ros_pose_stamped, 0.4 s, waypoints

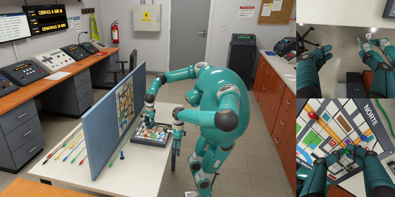R 434 -62 52, 0 0 -100, 52 -85 0, 3, tips 0 -10 145, 12 10 147, -12 9 146. L 303 285 118, -1 0 -100, -35 -94 0, 67, tips 0 43 145, 12 -42 147, -12 -42 147. Base. Camera 536 1251 910, -6 -90 -43, -100 8 -1
right_pose: {position: {x: 0.4343, y: -0.0622, z: 0.0518}, orientation: {x: -0.962, y: -0.272, z: -0.002, w: 0.001}}
right_gripper: {position: 0.0025}
right_thumb: {thumb_x: 0.0000, thumb_y: -0.0104, thumb_z: 0.1452}
right_index: {index_x: 0.0115, index_y: 0.0097, index_z: 0.1465}
right_middle: {middle_x: -0.0115, middle_y: 0.0088, middle_z: 0.1461}
left_pose: {position: {x: 0.3032, y: 0.2849, z: 0.1176}, orientation: {x: -0.984, y: 0.176, z: 0.003, w: 0.001}}
left_gripper: {position: 0.0673}
left_thumb: {thumb_x: 0.0000, thumb_y: 0.0426, thumb_z: 0.1451}
left_index: {index_x: 0.0115, index_y: -0.0418, index_z: 0.1466}
left_middle: {middle_x: -0.0115, middle_y: -0.0419, middle_z: 0.1467}
base: {forward: 0.0000, left: 0.0000, turn_left: 0.000}

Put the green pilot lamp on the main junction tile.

right_pose: {position: {x: 0.4345, y: -0.0628, z: 0.0519}, orientation: {x: -0.962, y: -0.272, z: -0.003, w: -0.002}}
right_gripper: {position: 0.0137}
right_thumb: {thumb_x: 0.0000, thumb_y: -0.0179, thumb_z: 0.1453}
right_index: {index_x: 0.0115, index_y: 0.0174, index_z: 0.1465}
right_middle: {middle_x: -0.0115, middle_y: 0.0163, middle_z: 0.1461}
left_pose: {position: {x: 0.3039, y: 0.2847, z: 0.1176}, orientation: {x: -0.984, y: 0.176, z: 0.003, w: 0.001}}
left_gripper: {position: 0.0678}
left_thumb: {thumb_x: 0.0000, thumb_y: 0.0428, thumb_z: 0.1451}
left_index: {index_x: 0.0115, index_y: -0.0425, index_z: 0.1466}
left_middle: {middle_x: -0.0115, middle_y: -0.0425, middle_z: 0.1467}
base: {forward: 0.0002, left: 0.0002, turn_left: 0.000}
